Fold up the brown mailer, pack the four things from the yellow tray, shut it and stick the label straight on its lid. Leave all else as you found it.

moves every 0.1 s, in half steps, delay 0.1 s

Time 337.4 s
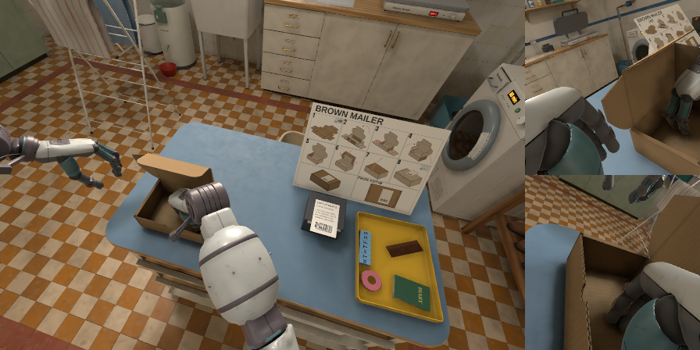C552 R451676342501600502429499571051t522522654i530594655m506594655e522643226 L392648358533594490431517429036t521470653i529413655m506414655e275620268

R504526502
Rt500502500
hold
Rt500503499
hold
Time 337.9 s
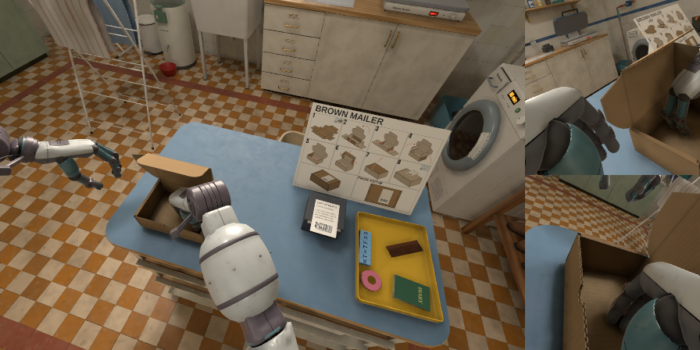C552 R451676342499600500430500571052t522521654i530593655m506594654e521642227 L392648358533594491431517429036t521470653i529413655m506414655e275620268

Rt499504499i499501500m500499500 L502502505
L503502508
Rt500503500i499500500
Rt500505500i500498500
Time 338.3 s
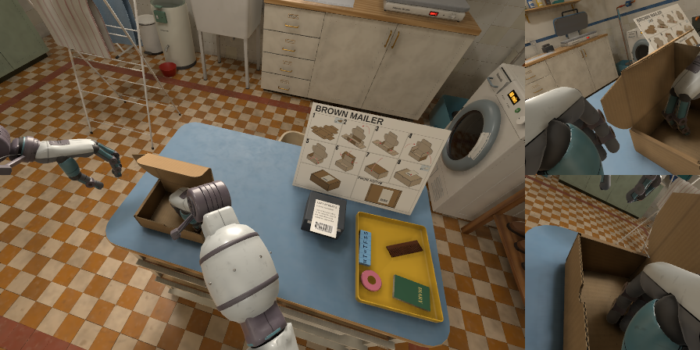C552 R451676342499600500430499571052t521521653i530593654m506594654e521642227 L392648358533594491431517429036t521470653i529413655m506414655e275620268

Rt500508500i500495500m500498500
Rt500510499m500497499
L507500518498496499500
Rt500508500m500499500 L521500548495490496500
Rt500504500i500498500m500501501 L538502573492488492500
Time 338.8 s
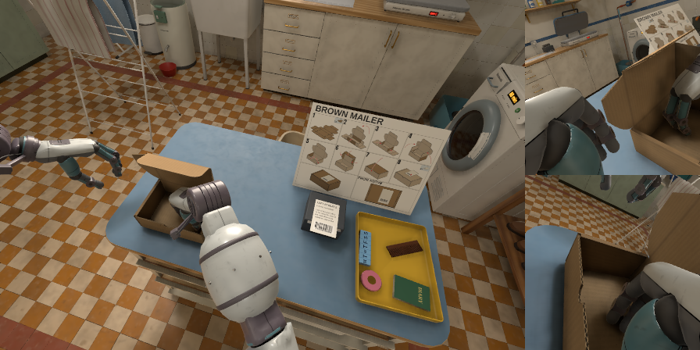C552 R451676343499600501430499571047t521524653i530592655m506591654e521642227 L393648359533594491432517429036t521470653i529413655m506414655e276620269

Rt500502501 L553504580492488492500
Rt500501500i500499500m500501500 L563502562494488493500
Rt500500501 L564500528
Ri499500500m500501500 L550500495
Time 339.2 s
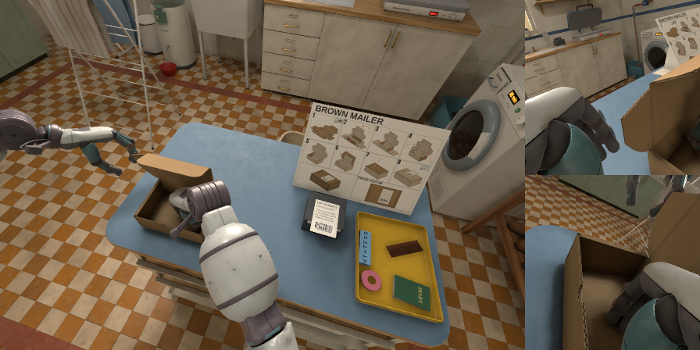C552 R451676343499600500430499571047t522525653i530592655m506592654e521642227 L403648373539591488439516423036t521470653i529413655m506414655e289624278

Rt500499500 L522502475
L499504467
L491506466
L497506462e473496482
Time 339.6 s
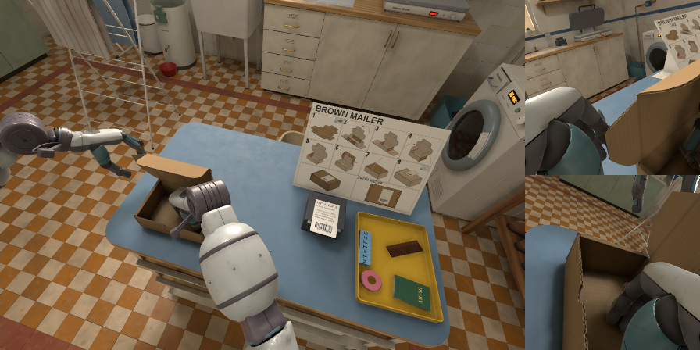C552 R451676343500600500430500571047t522525653i530592654m506592654e521642227 L409647370539591489440517422036t521470653i529413655m506414655e290626277

Ri500501500 L508506457i500502500e477496483
L519506456i501502500
Rm500501500 L529506458i501503500
L537504466
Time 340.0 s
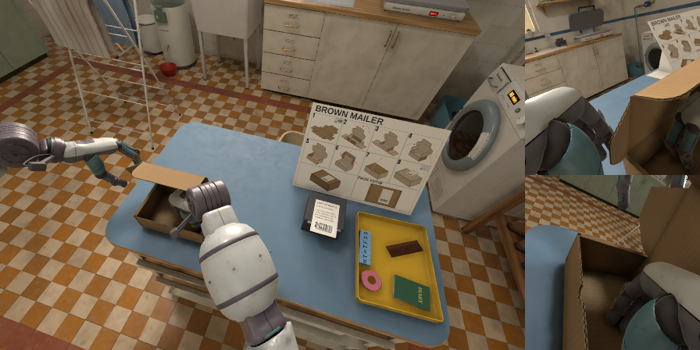C552 R451676343499600500430499571047t522525653i530592654m506592654e521642227 L409648360540591490440517421037t521471653i529412655m506414655e285626273

L541504476
R505526498500500500500 L539502486i501502499
L532502492
L526502496
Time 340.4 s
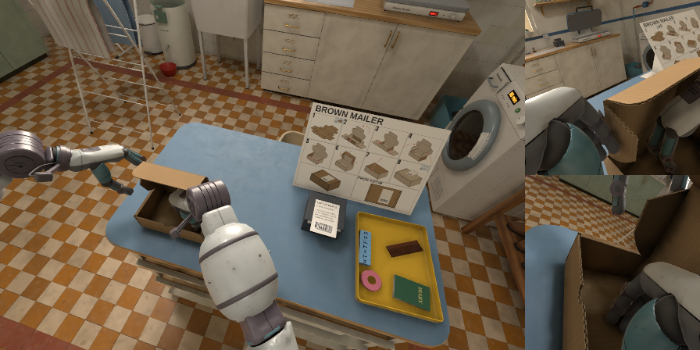C552 R451676343499600500430500571047t522525653i530592654m506593654e521642227 L415648354540591490441517421035t521471653i529416654m506414655e288628274

L517504501
L511504505i501497501
hold
Li501497501
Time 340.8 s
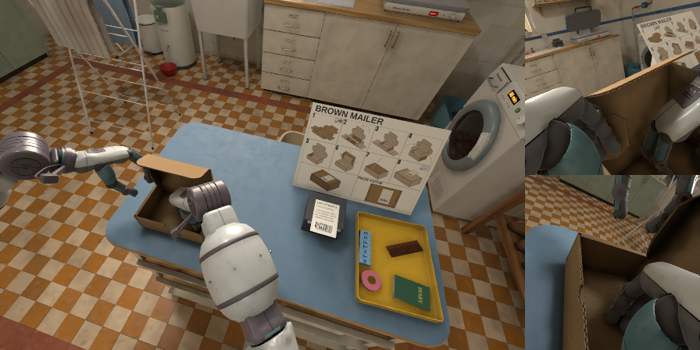C552 R451676343499600500430500571047t522525653i530593654m506593654e521642227 L418648353540591490440517422035t521471653i530416654m506414655e290629274

hold
Li500497500
L503502503
L493502506
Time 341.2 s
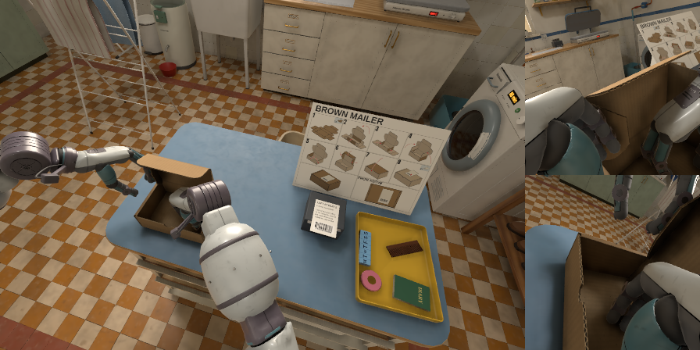C552 R451676343499600500430500571047t522525653i530593654m506593654e521642227 L418648354540591489440517422036t521471653i530415655m506414655e290629274

L476502509
L462504518
L460504526
L459502535
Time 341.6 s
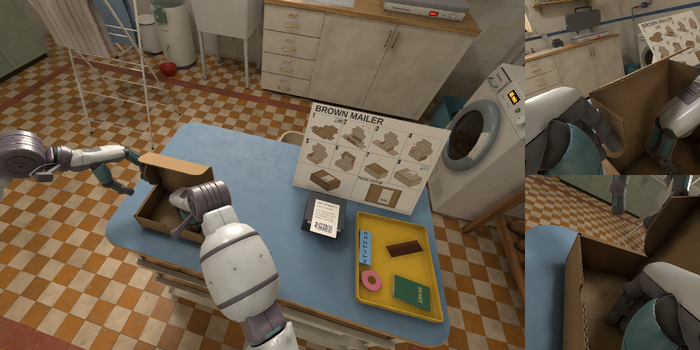C552 R451676343499600500430499571047t522525653i530593654m506593654e521642227 L415648354540591490440517422037t521471653i530413654m506414655e287628273

L457500540i500500501
L462502538i500501500
L480502522
hold
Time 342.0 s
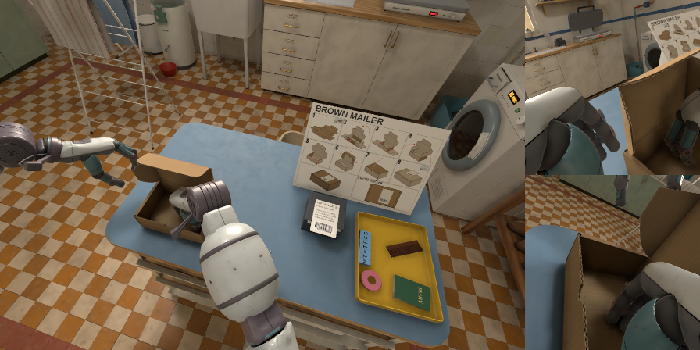C552 R451676343499600500430499571047t522525653i530593654m506593654e521642227 L406648362540591489440517422037t521471653i530413655m506414655e284625273

hold
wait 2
L500504504
hold
L501506503
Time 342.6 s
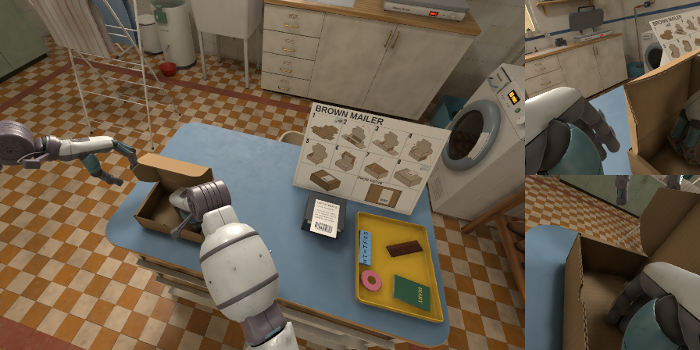C552 R451676343499600500430499571047t522525653i530593654m506593654e521642227 L405648362540591489440517422037t521471653i530413655m506414655e284625273

hold
L501504503
hold
R503524499 L498502504t500502500i500499500m500498500
R504518500 L481498498t500505500i500495500m500494500
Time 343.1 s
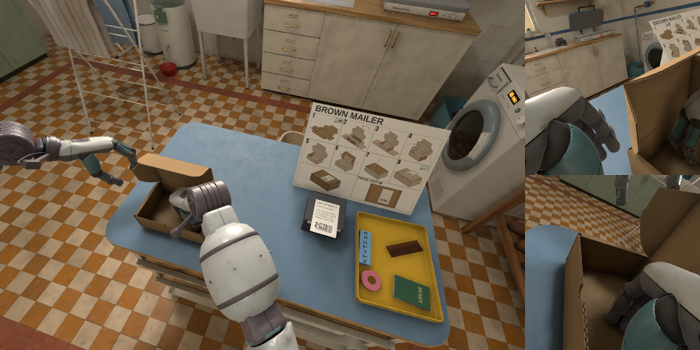C552 R451676343499600500430499571047t522525653i530593654m506593654e521642227 L405648362540591489440517422037t521471653i530413655m506414655e284625273

R504506500 L459488495t500508500i500492500m500491500
R503482497508502497500 L444454498504504502500t500508500i500492500m500492500
R501456494516502494500 L446418505507508503500
R496426483525500493500t500498500 L448388510511510505500e466440507
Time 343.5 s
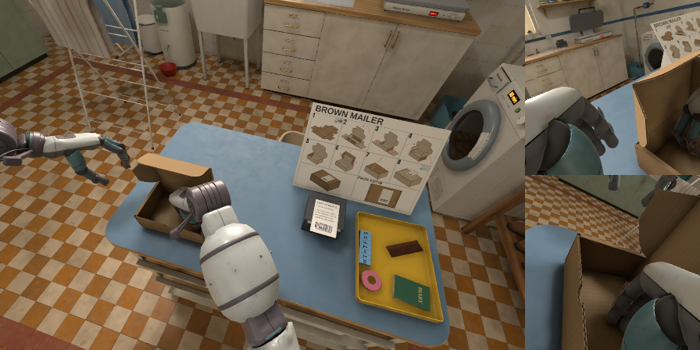C552 R452674343501600503430498571049t522524653i530593654m506593654e522642227 L396642362539592490439518423054t521479653i530405655m506404655e279622270

R495414472532500492500 L446380509511512505500e468438508
R493426471529500493500 L450396509509512504500
R495460482517500496500 L472444505
hold
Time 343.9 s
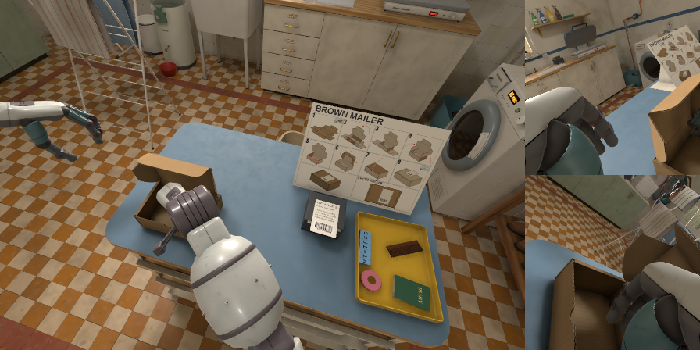C552 R451659339505598521430489570050t522523653i530593654m506593654e528641221 L387622364536593495433522429056t521480653i530404655m506403655e272610272

hold
hold
hold
hold
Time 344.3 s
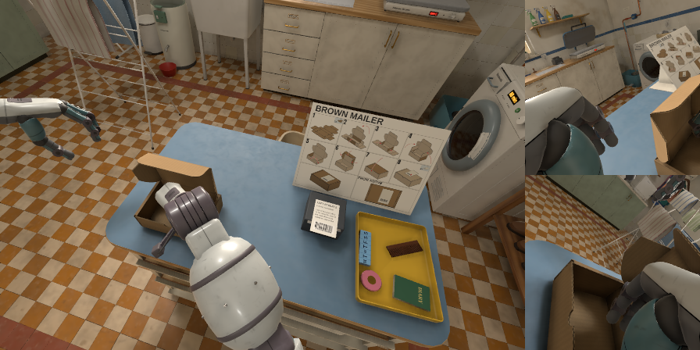C552 R451658339506597523430488570050t522523653i530593654m506593654e528641220 L386620364535593494432521430056t521480653i530404655m506403655e272609272

R499508502496500500500 L504512495498498499500
R499512502 L507516494
R497482492508500497500 L485474500502504501500
R502444479520502494500 L457416508510510502500
